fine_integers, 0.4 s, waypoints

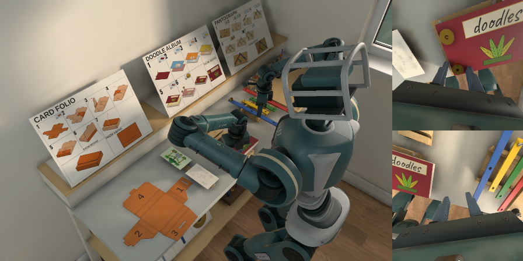R 368 -240 136, 1 0 -100, 51 -86 0, 38. L 322 6 69, 0 0 -100, -49 -87 0, 42. Base. Camera -209 847 1156, 48 -54 -69, -74 -67 1
36775,-24040,13584,-30313,-8251,-92,3807,32218,584,6949,30386,-7943,-55,4188,0,0,0

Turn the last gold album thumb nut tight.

36782,-24043,13613,-30310,-8246,-98,3807,32242,591,6958,30886,5604,-90,188,-4,4,0
